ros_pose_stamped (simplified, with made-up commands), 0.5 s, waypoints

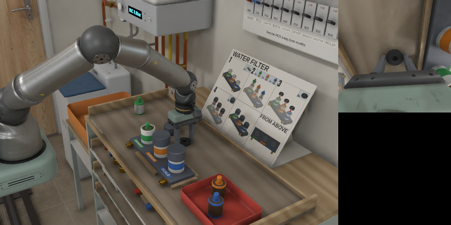R 565 -170 26, 0 0 -100, -100 0 0, 48. Camera -64 -1145 752, 44 76 -47, 86 -50 0
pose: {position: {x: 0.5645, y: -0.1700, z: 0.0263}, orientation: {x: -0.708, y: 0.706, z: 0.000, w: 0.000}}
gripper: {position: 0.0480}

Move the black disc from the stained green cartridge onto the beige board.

pose: {position: {x: 0.5644, y: -0.1701, z: 0.0260}, orientation: {x: -0.708, y: 0.707, z: 0.000, w: 0.000}}
gripper: {position: 0.0693}
